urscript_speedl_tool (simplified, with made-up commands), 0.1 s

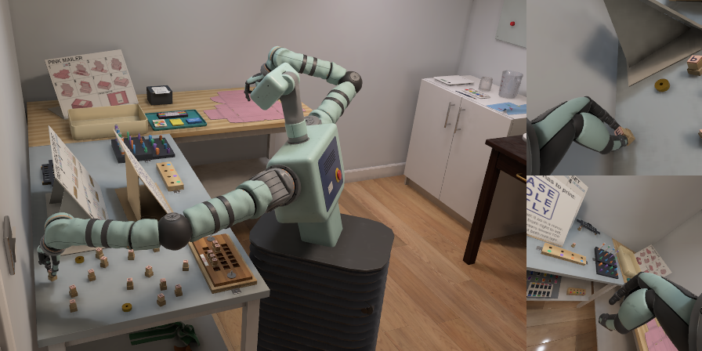R -6 666 2029, 0 100 0, -94 0 34, 10, tips 13 23 104, 13 55 105, 5 36 62. L -541 925 1218, 0 100 0, 80 0 -60, 3, tips 13 -28 105, 13 -50 106, 6 -37 57. Base. Camera 970, 2 44 90, 100 -5 0

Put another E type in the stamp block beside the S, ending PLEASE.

right: speedl(in_tool([0.000, 0.000, 0.000, 0.00, 0.00, 0.00]), a=5)
right: rq_move(221)
right: set_thumb([0.000, 0.000, 0.000])
right: set_index([0.000, 0.000, 0.000])
right: set_middle([0.000, 0.000, 0.000])
left: speedl(in_tool([0.074, 0.046, -0.191, 0.00, 0.00, 0.00]), a=5)
left: rq_move(254)
left: set_thumb([0.000, 0.000, 0.000])
left: set_index([0.000, 0.000, 0.000])
left: set_middle([0.000, 0.000, 0.000])
set_base([0.000, 0.000, 0.00])
